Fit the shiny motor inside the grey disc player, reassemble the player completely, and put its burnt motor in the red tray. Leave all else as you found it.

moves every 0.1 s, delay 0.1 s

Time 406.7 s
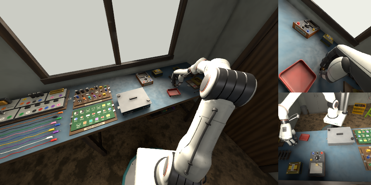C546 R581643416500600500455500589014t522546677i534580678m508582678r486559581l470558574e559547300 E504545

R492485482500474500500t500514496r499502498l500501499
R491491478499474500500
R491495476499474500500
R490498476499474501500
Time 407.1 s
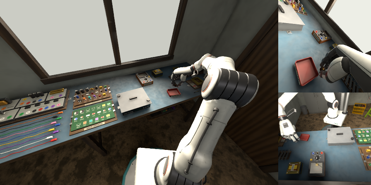C546 R578637408501600501425500566014t522546677i534580678m508582678r485560580l469559572e561547300 E504545

R490501476498474501500
R491503478498478501500
R493504483498486501500
R496504489498493500500
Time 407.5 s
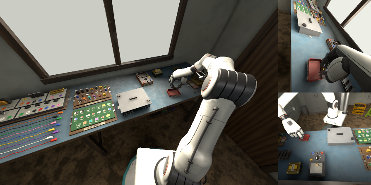C546 R574638399500600502407500536014t522546677i534580678m508582678r485560580l469559572e561548301 E504545

R498502495499497500500
hold
R499499499499500501500
hold
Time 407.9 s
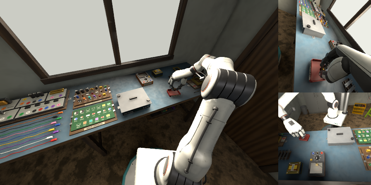C546 R574638397500600501405500532014t522546677i534580678m508582678r485560580l469559572e561548302 E504545

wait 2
R500500498
R500500496
R499500494
R499501494
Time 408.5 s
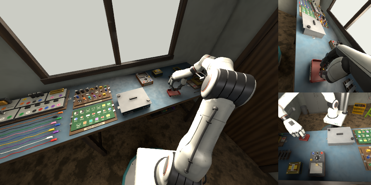C546 R573639396500600500405500532014t522546677i534580678m508582678r485560580l469559572e561548302 E504545

R499501494
R499501494
R499502495
R499504497m500491496
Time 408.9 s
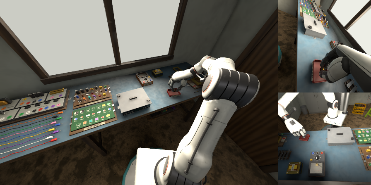C546 R573640394500600500405500532014t522546677i534580678m508582678r485560580l469559572e561547300 E504545

R499504498
R499504498
R500504499
R500505499
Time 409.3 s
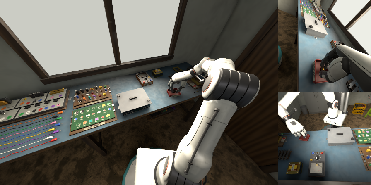C546 R573642393500600500405500532014t522546677i534580678m509582678r485560580l469559572e561547300 E504545

R500505499
R499504499
R500504499
R500505499
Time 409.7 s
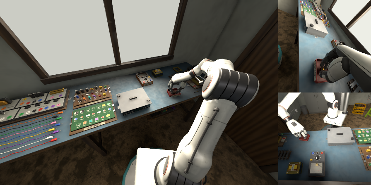C546 R573644393500600500405500532014t522546677i534580678m509582678r485560580l469559572e561548301 E504545

R500504499
R500503499
R500502499
R500499499
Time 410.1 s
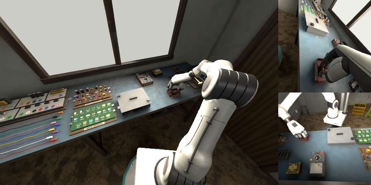C546 R573646393500600500405500532014t522546677i534580678m509582678r485560580l469559572e561548301 E504545

hold
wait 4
Rt500512497m500492496
R499498499t500505499i499498499m500496498
Rt500499500i500501500m499500500
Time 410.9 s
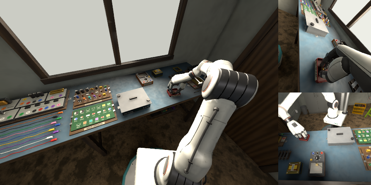C546 R573646393500600500405500532015t522545677i534580678m509582678r485560580l469559572e561548301 E504545

Rm500501500
Rt500499500i500502500m500502500
R500498500t500499500i500502500m500503500
R500491499t500496500i500504500m500504500
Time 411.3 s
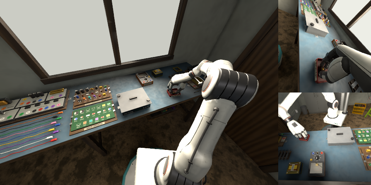C546 R573646393500600500405500532019t522543677i534582678m509584678r485560580l469559572e561548301 E504545

R500482499i500508500m500506500r500500504l501498505
R500476499t500499500i500506500r500498505l500498504
R500477499t500502499i500504500r500497510l501497508
R500485499r500499506l500499505
